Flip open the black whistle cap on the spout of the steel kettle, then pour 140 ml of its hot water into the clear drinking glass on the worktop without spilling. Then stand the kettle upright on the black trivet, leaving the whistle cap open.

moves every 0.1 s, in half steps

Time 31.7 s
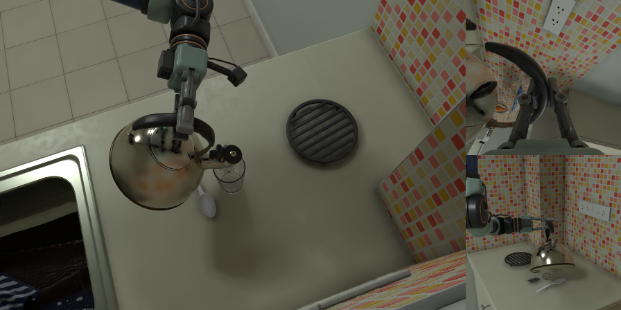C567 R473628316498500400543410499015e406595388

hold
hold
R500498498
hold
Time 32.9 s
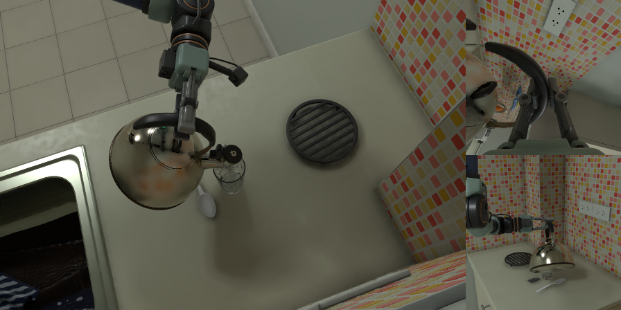C567 R473627316498500400544410499015e406595388

R508494499499500508500
hold
hold
hold
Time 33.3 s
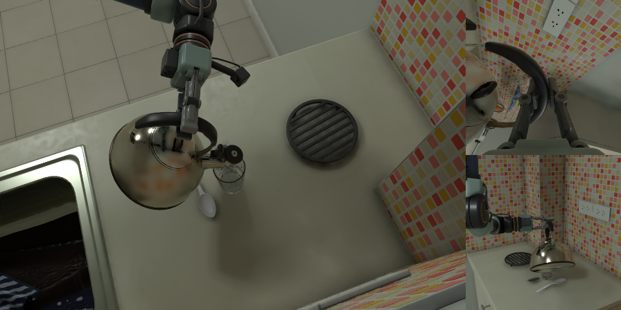C567 R474627316498500400546411499015e407595387

hold
hold
R506496499501500506500
R508496499501500508500
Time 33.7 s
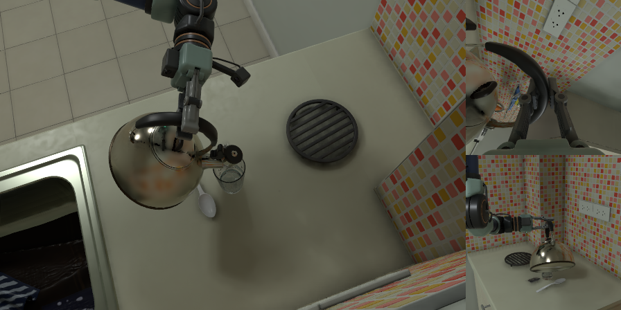C567 R475627316498500400547412499015e407595387

hold
R502496498
hold
hold
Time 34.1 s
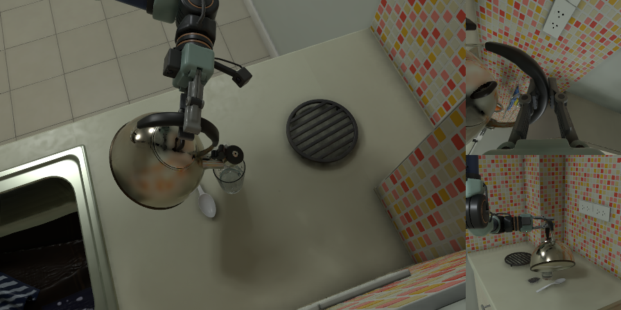C567 R476627316498500400548412499015e408595387

hold
hold
R504496500499500506500
R508496501499500508500
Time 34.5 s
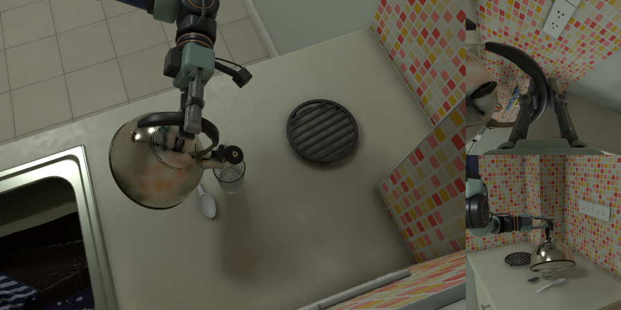C567 R476627316498500400549413499015e408596387

R508496499
R504496500500500504500
hold
hold
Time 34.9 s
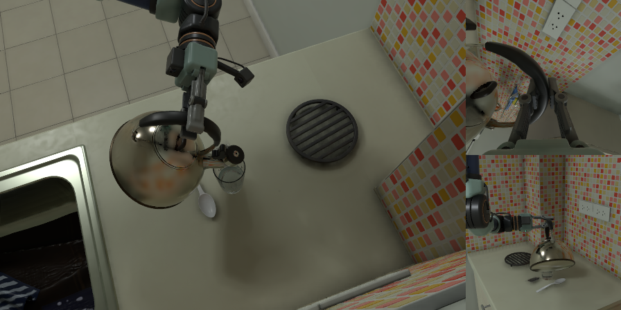C567 R477627316498500400550413499015e409596387

hold
hold
hold
R502498498501500506500
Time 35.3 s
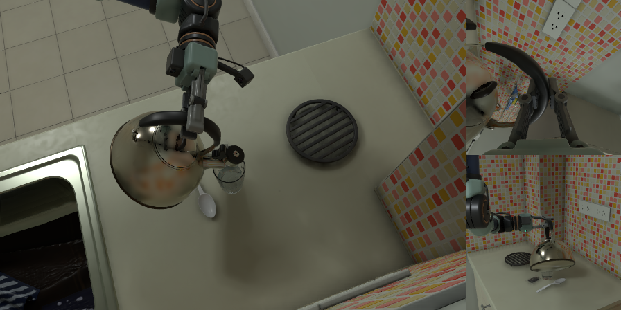C567 R477627316498500400550413499015e409596387

R504496500
R502496500
hold
hold
